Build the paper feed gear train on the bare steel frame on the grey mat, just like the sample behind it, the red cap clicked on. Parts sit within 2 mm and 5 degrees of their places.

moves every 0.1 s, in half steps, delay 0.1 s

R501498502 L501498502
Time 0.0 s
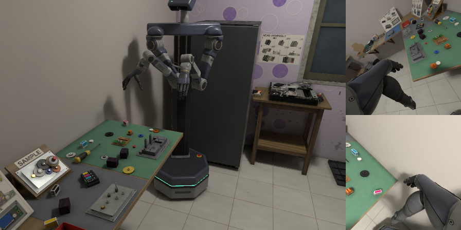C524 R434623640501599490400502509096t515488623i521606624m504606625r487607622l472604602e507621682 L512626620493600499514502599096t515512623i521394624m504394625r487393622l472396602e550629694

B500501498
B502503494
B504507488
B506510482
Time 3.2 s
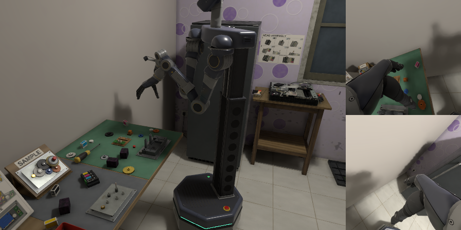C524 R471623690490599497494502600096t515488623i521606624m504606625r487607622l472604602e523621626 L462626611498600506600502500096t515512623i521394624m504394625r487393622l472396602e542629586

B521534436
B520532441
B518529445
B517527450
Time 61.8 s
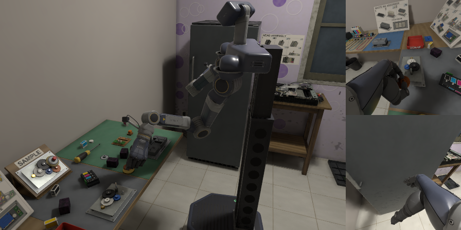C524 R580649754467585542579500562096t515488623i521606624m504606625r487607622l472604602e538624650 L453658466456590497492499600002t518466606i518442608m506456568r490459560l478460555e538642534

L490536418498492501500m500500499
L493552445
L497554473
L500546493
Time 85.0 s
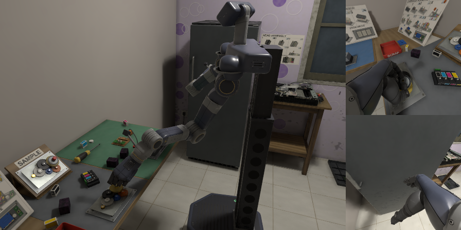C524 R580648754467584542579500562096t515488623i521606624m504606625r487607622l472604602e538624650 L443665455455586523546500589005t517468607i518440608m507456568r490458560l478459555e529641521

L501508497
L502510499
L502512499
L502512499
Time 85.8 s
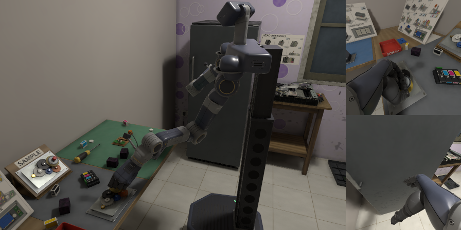C524 R580649754467585542579500562096t515488623i521606624m504606625r487607622l472604602e538624650 L443669454455586523546500589005t517468607i518440608m507456568r490458560l478459555e530642521

L502512499
L502510499
L502508499
hold
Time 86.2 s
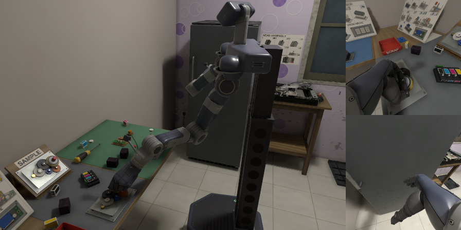C524 R580649754467584542579500562096t515488623i521606624m504606625r487607622l472604602e538624650 L443671454455586523546500589005t517468607i518440608m507456568r490458560l478459555e531643521

L502502499
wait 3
Li500502499
Lt500500499i500501500
Lt500502500i500499500
Lt500503501i500497500
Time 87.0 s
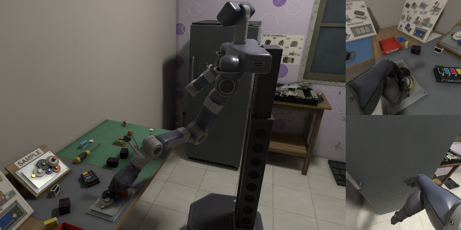C524 R580649754467585542579500562096t515488623i521606624m504606625r487607622l472604602e538624650 L443672454455586523546500589005t518468606i518440608m507456568r490458560l478459555e531643521

Lt500504501i500496500
Lt500503500
Li499498500
hold
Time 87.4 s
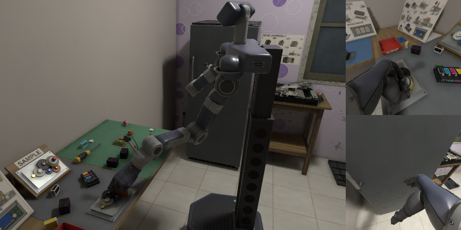C524 R580649754467584542579500562096t515488623i521606624m504606625r487607622l472604602e538624650 L443672454455586523546500589010t518471606i518437608m507456568r490458560l478459555e531643521

hold
Lt499501501i499499501
hold
hold
L502476499t499503501i499497501
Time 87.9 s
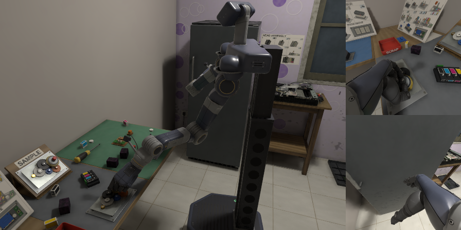C524 R580649754467584542579500562096t515488623i521606624m504606625r487607622l472604602e538624650 L443672454455586523546500589011t517472606i518436608m507456568r490458560l478459555e531643521

L501452502
L501438523500506500500t500500499i500498500m500500502r500500502l500500501
L502442547500512500500t501498499i500500499m500500504r500501503l500500502
L501460557500522500500m499500505r500502503
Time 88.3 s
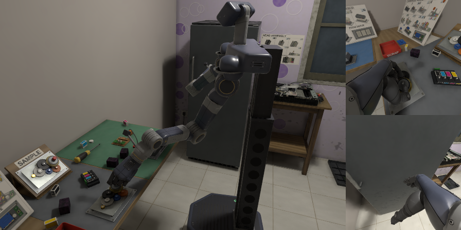C524 R579648754467584542579500562096t515488623i521606624m504606625r487607622l472604602e538624650 L443663457456587524547500588014t517474607i517434609m507456568r490458561l478459555e530642522

L501480557500532500500r500501503l500500502
L502492554500536500500
L499496553501538502500m500500501r500500502
L500498555500536500500e506502501
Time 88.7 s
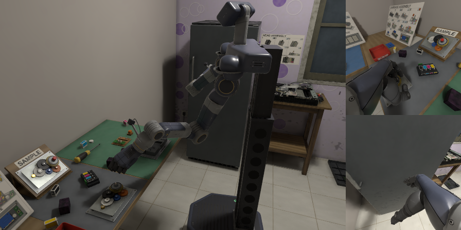C524 R580649754467585542579500562096t515488623i521606624m504606625r487607622l472604602e538624650 L443658470462587532565500576012t518472606i517434608m506456573r490460565l478460558e533643522

L500498555500536500500m500500501l501501501e502500503
L501498557500536500500
L501500557500536500500
L500500555500536500500l500501501
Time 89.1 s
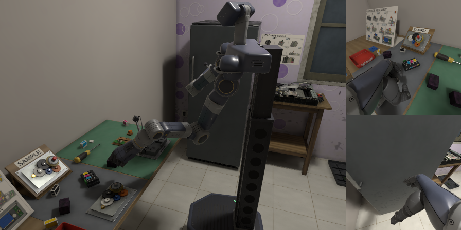C524 R580649754467585542579500562096t515488623i521606624m504606625r487607622l472604602e538624650 L443657483472587540583501556012t518472606i517434608m506457574r490460566l478460559e534643522

L500500555500536500500
L500498555500536500500
L499498558500536500500
L499498558500536500500l501500500
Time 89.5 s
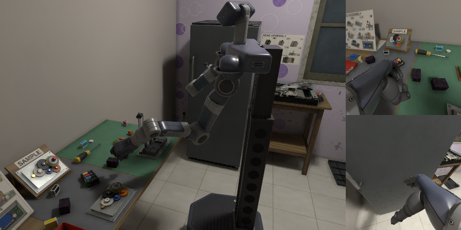C524 R580649754467585542579500562096t515488623i521606624m504606625r487607622l472604602e538624650 L444657496484587546595501531012t518472606i517434608m506457574r490460566l478461559e533643522

L499500558500536500500
L501500557500536500500
L499498558500536500500
L499498558500536500500
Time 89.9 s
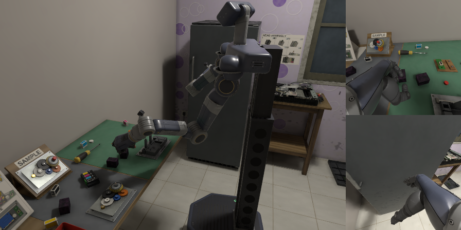C524 R580649754467585542579500562096t515488623i521606624m504606625r487607622l472604602e538624650 L444657509497588548600501504012t518472606i517434608m506457574r490460566l479461559e531642522

L499498558500536500500
L501498557500536500500
L501498557500536500500
L499498558500536500500e474484512
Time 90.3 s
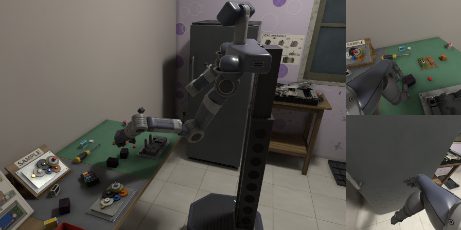C524 R580649754467585542579500562096t515488623i521606624m504606625r487607622l472604602e538624650 L444657522511588546597500476012t518472606i517434608m506457574r490460566l479461559e527640522

L499500558500536500500
L501504559500536500500
L499508558500534500500
L501520559500530500500
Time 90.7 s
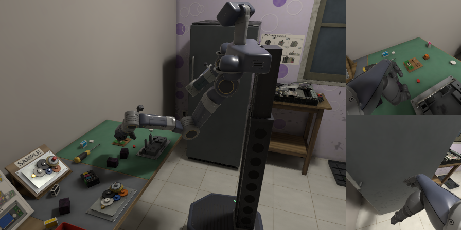C524 R580649754467585542579500562096t515488623i521606624m504606625r487607622l472604602e538624651 L444658535523588541587500450012t518472606i517434608m506457574r490460566l479461559e522637524

L503536555500524500500
L502556539
L501570521501504502500
L502566506
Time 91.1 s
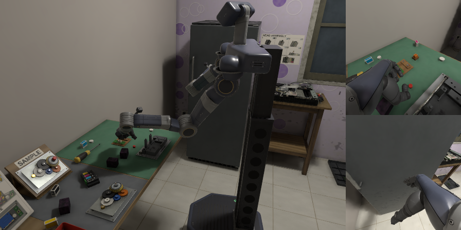C524 R580649754467585542579500562096t515488623i521606624m504606625r487607622l472604602e538624651 L445666547530588536577500436012t518472606i517434608m506457574r490460566l479461559e521636525

L502546499
L503524498
hold
hold
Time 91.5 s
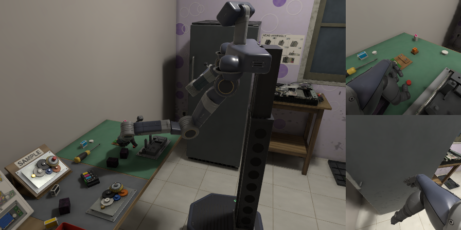C524 R580648754467584542579500562096t515488623i521606624m504606625r487607622l472604602e538624651 L445677548530588536576500435012t518472606i517434608m506457574r490460566l479461559e522637525

hold
L508506505
L512514511
L513518513
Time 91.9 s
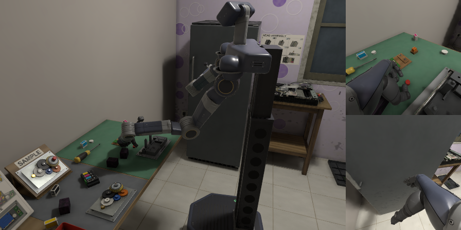C524 R580649754467585542579500562096t515488623i521606624m504606625r487607622l472604602e538624651 L446678549530588536576500435012t518472606i517434608m506457574r490460566l479461559e523637525

L511520510
L508516505
L504510499
L503506498
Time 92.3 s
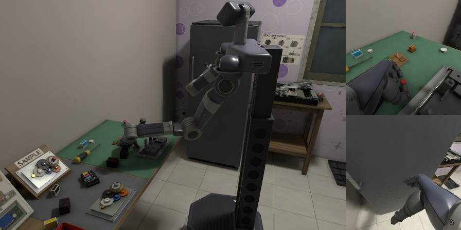C524 R580649754467585542579500562096t515488623i521606624m504606625r487607622l472604602e538624651 L447681551530588536577500436012t518472606i517434608m506457574r490460566l479461559e526639525

hold
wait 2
Lt500495500i501505500
hold
Li501505500
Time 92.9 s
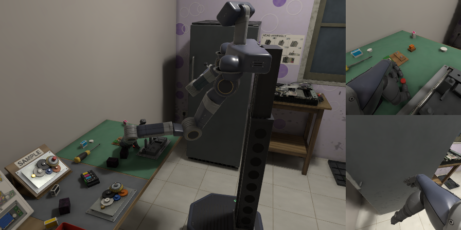C524 R580649754467585542579500562096t515488623i521606624m504606625r487607622l472604602e538624651 L447682551530588536576500436011t518471606i517435608m506457574r490460566l479461559e526639525

Li500505500
Lt500499500i500505500
Lt500501500i500501499
Lt500500499i500502498m500500499r500500499l500500499
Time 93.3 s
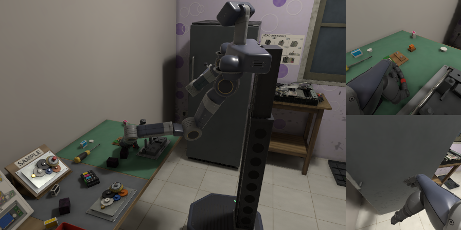C524 R580649754467585542579500562096t515488623i521606624m504606625r487607622l472604602e538624651 L447682551530588536576500436004t518468606i518440609m506457574r490460566l479461559e526639525

Lm500500497r500500497l500500498
Lt500497499i500504499l500500497
Lm500500497r500500497
Lm500500497r500500497l501499497
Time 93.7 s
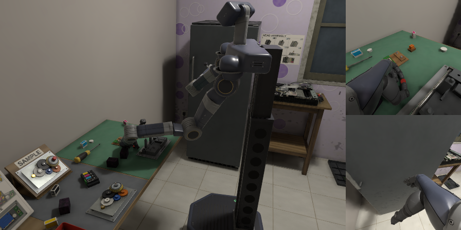C524 R580649754467585542579500562096t515488623i521606624m504606625r487607622l472604602e538624651 L447682551530588536576500436004t518468606i518441608m506457572r490460564l479461557e526639525

Lm500500497
Li501504498m500500497r500499498
L502498499l500499499
L502496499
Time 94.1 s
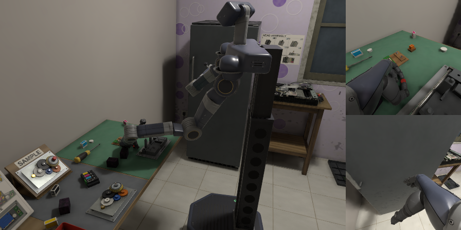C524 R580649754467585542579500562096t515488623i521606624m504606625r487607622l472604602e538624651 L447682551530588536577500436003t518467606i518441608m506456568r490460561l479460555e526639525

L502490499m500499499r500499499
L502482499
L501470497
L501454497
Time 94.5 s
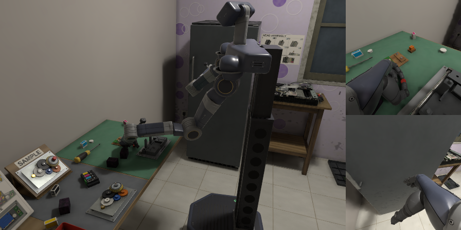C524 R580649754467585542579500562096t515488623i521606624m504606625r487607622l472604602e538624651 L448680551530588536576500436004t518467606i518441608m506456566r490459560l479459554e526639525

L501434494
L501414490e480484510
L501410476500496500500e479484509
L500424457502488499500
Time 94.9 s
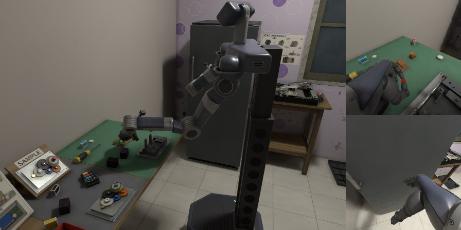C524 R580648754467585542579500562096t515488623i521606624m504606625r487607622l472604602e538624650 L447666550530588536577500436004t518467606i518441608m506456566r490459560l479459554e524637527

L501446440502480499500
L501468432500472500500
L502484430500466500500
L502494430502466499500
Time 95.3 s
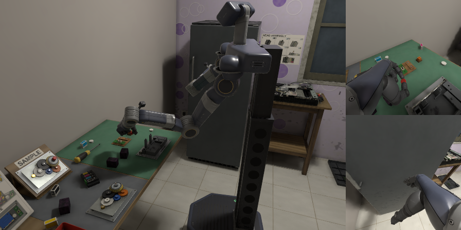C524 R580649754467585542579500562096t515488623i521606624m504606625r487607622l472604602e538624650 L447654539524588540585501448004t518467606i518441608m506456566r490459560l479459554e523637525

L502498430502466499500
L500500431500466500500
L499500429499464498500
L502500430499464498500
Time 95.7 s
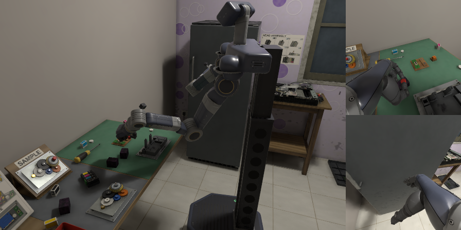C524 R580649754467585542579500562096t515488623i521606624m504606625r487607622l472604602e538624651 L446653524513588546596501472004t518467606i518441608m506456566r490459560l479459554e526640523

L502500430500466500500
L502500430500466500500
L500498431500466500500e503502501
L500500431500466500500
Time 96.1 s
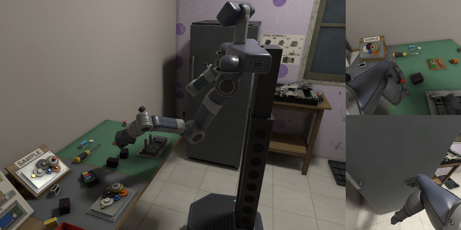C524 R580649754467584542579500562096t515488623i521606624m504606625r487607622l472604602e538624651 L445653509501588547600500499004t518467606i518441608m506456566r490459560l479459554e528641521

L500500431498466501500
L503500431498466501500
L503500431500464500500
L501500432500464500500
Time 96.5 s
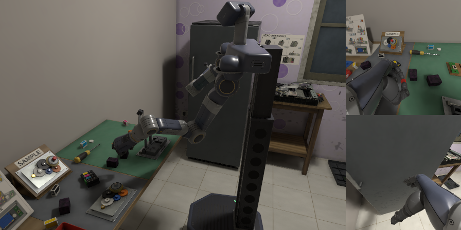C524 R580649754467585542579500562096t515488623i521606624m504606625r487607622l472604602e538624650 L445653494488588546597500525004t518467606i518441608m506456566r490459560l479459554e529642520

L501500432500466500500
L500498431500466500500
L500498431500464500500
L501500432500464500500
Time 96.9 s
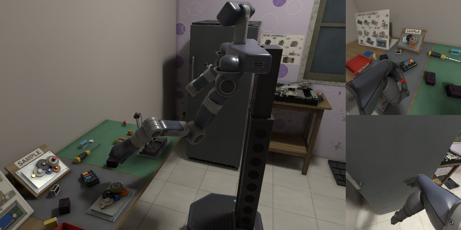C524 R580649754467584542579500562096t515488623i521606624m504606625r487607622l472604602e538624650 L444653479477588541587500550004t518467606i518441608m506456566r490459560l479459554e528641519

L501504432500466500500
L501506432500466500500e484490501
L499516436497470499500e484492501
L499530443497482499500
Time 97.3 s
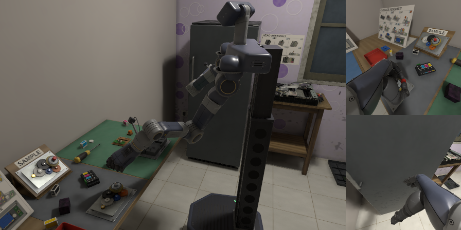C524 R580648754467584542579500562096t515488623i521606624m504606625r487607622l472604602e538624650 L443654464467588534571499571004t518467606i518441608m506456566r490459560l479459554e525640518

L500540457500492500500
L500542478
L503532493
hold
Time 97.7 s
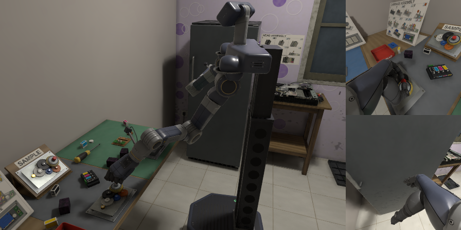C524 R580648754467584542579500562096t515488623i521606624m504606625r487607622l472604602e538624651 L443662455464588531564499576004t518467606i518441608m506456566r490459560l479459554e524640516

hold
L501500502
hold
hold
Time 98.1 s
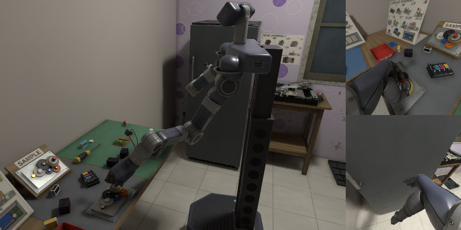C524 R580649754467584542579500562096t515488623i521606624m504606625r487607622l472604602e538624651 L443664455464588531564500577004t518467606i518441608m506456566r490459560l479459554e525640517

L502500496
L502504496
L502508499
L502510499
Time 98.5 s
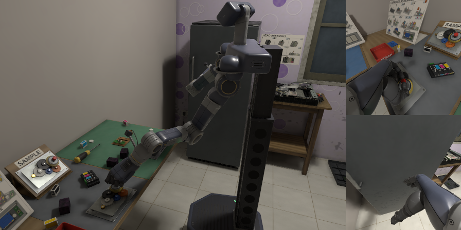C524 R580648754467584542579500562096t515488623i521606624m504606625r487607622l472604602e538625651 L443664454464588531564500576004t518467606i518441608m506456566r490459560l479459554e525640517

L502510499
L502512499
L502512499
L502510499
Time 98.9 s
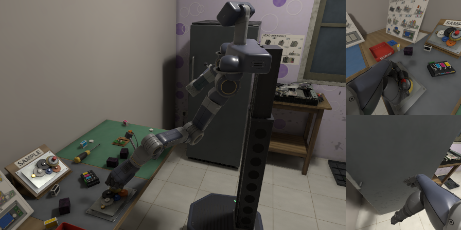C524 R580648754467584542579500562096t515488623i521606624m504606625r487607622l472604602e538625651 L443667455464588531564500576004t518467606i518441608m506456566r490459560l479459554e526641517

hold
hold
L503504498t500496498i501505498
L503508498t500492496i501509495l500500499
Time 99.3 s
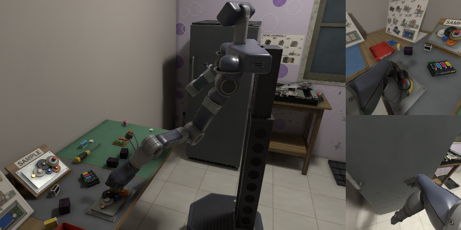C524 R580649754467584542579500562096t515488623i521606624m504606625r487607622l472604602e538624651 L443668455464588530564500577004t518467606i518441608m506456566r490459560l479459554e527641517

L502510499t501489494i502512493m500500499r499499498
L502512499m500500498l500499498
Lm500500497r500499498
L502514499r500499498l500499498
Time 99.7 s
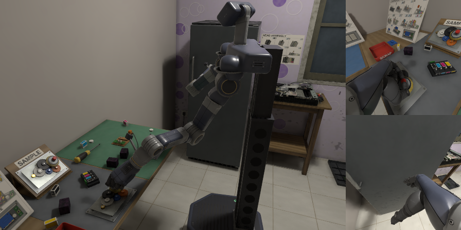C524 R580649754467584542579500562096t515488623i521606624m504606625r487607622l472604602e538624651 L443668454464588530564500577004t519467606i518441608m506456565r490458558l478459552e527641516

Lt499489495
L502514499
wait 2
L502510499
L502504499
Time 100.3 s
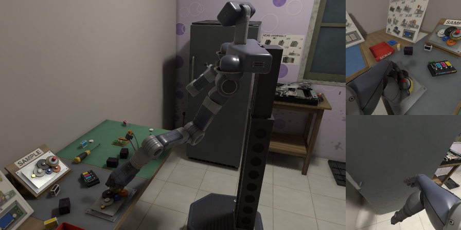C524 R580649754467585542579500562096t515488623i521606624m504606625r487607622l472604602e538625650 L443668454463588530564500577004t519467606i518441608m506456563r490457556l478458551e527641516

L502500499
L502496499
hold
Lt499493496i502508496m500499499r500499499
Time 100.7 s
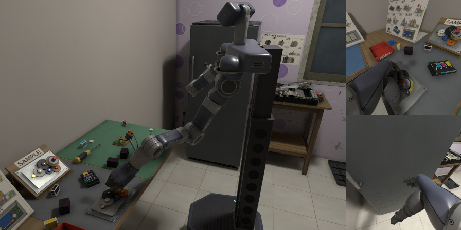C524 R579649754467585542579500562096t515488623i521606624m504606625r487607622l472604602e538625651 L443668454464588531564499577004t519467607i518441608m506456563r490457556l478458551e527641516

Lt498496497i501505497
hold
hold
Lt500498499i501503499
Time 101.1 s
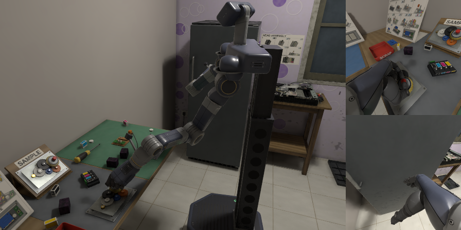C524 R580648754467584542579500562096t515488623i521606624m504606625r487607622l472604602e538624651 L443668454464588531564499577004t518467607i518441608m506455562r490457556l478458551e527641516

Lt501500500i501500500
Lt500502500i500499500
L502498499t500504501i499497500
Lt500505501i499496500
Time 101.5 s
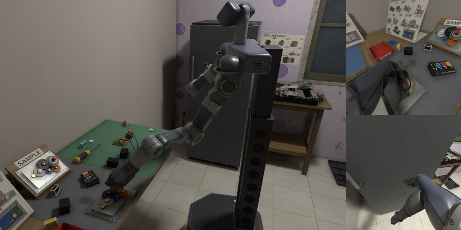C524 R580648754467584542579500562096t515488623i521606624m504606625r487607622l472604602e538624651 L443668454464588531564500577005t518468607i519440608m506455562r490456556l478458551e527641516

Lt500503500i500494500m500501503r500502502l500501502
Li500496499m500501506r500501504l500501503
Lt499500499r500501504l501502506
Li499499500m500500506r500503505l500501504
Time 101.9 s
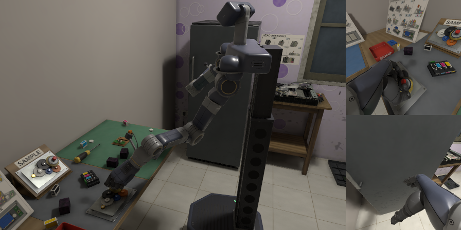C524 R580648754467584542579500562096t515488623i521606624m504606625r487607622l472604602e538624651 L443667454464588531564500576012t518472607i518435608m506456566r490458558l478459553e526641516

Lm500500506r500503504
Lm500501505r500502504l500500502
hold
hold
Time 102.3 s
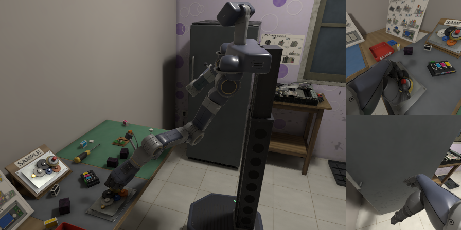C524 R580648754467585542579500562096t515488623i521606624m504606625r487607622l472604602e538625651 L443667454464588531564500576012t518472606i517434608m506456573r490461564l478460557e526641516

L505478497m500500501r500499501l501500501
L512452492r500499501
L528436477r500499501l500500501
L544430462r500500501l500501501
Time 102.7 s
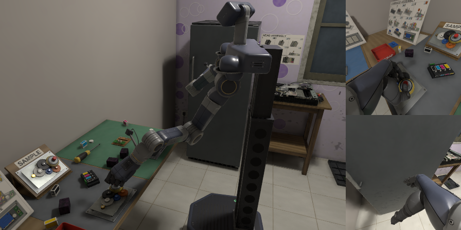C524 R580648754467584542579500562096t515488623i521606624m504606625r487607622l472604602e538624651 L444661453464588530564500577011t517472606i517434608m506457574r490460565l479460558e525640516

L551434457r500500501
L548444459
L540458467
L530470476
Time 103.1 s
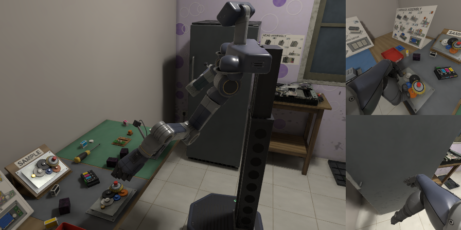C524 R580648754467584542579500562096t515488623i521606624m504606625r487607622l472604602e538625651 L454648445464588530564500577011t517472606i517434608m506457574r490460566l478461559e521638511

L516484487
hold
hold
hold
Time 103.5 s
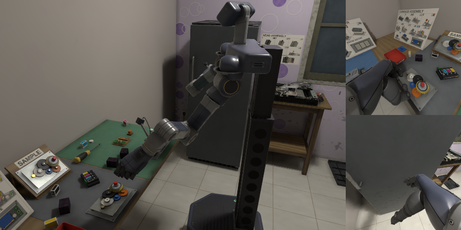C524 R580648754467584542579500562096t515488623i521606624m504606625r487607622l472604602e538625651 L457645442464588531564500576011t517472606i517434608m506457574r490460566l478461559e519636508

hold
hold
hold
hold
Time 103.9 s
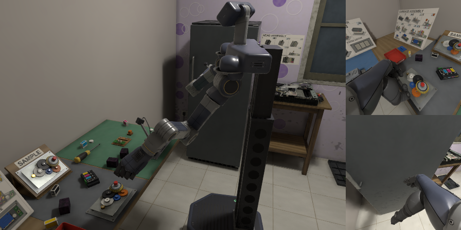C524 R580648754467584542579500562096t515488623i521606624m504606625r487607622l472604602e538624651 L457645442464588531564500576011t517472606i517434608m506457574r490460566l478461559e519636508

hold
hold
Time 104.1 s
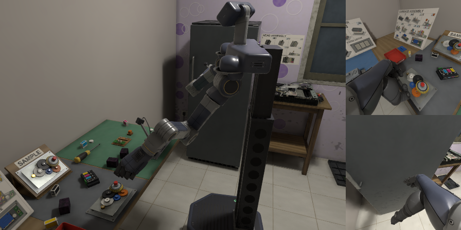C524 R580648754467584542579500562096t515488623i521606624m504606625r487607622l472604602e538624651 L457645442464588531564500576011t517472606i517434608m506457574r490460566l478461559e519636508

hold
hold
hold
hold
L502500499
done
